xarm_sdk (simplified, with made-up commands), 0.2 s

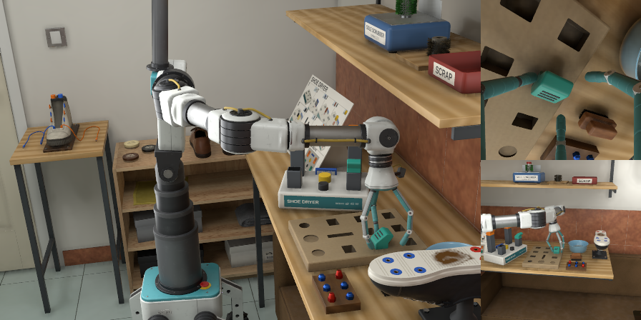R 604 -585 55, 2 -21 -98, 9 -97 21, 80, tips 0 -46 199, 41 24 199, -40 23 199. Base. Camera 203 -1986 888, 2 92 -38, 100 -5 -5
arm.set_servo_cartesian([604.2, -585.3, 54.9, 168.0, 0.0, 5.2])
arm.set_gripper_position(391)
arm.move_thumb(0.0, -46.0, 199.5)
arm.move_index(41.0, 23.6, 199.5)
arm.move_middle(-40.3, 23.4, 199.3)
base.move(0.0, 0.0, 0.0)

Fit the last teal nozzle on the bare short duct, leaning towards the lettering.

arm.set_servo_cartesian([603.8, -585.0, 55.1, 168.3, -0.3, 4.9])
arm.set_gripper_position(319)
arm.move_thumb(0.0, -47.0, 199.5)
arm.move_index(31.0, 17.6, 199.5)
arm.move_middle(-30.2, 17.4, 199.3)
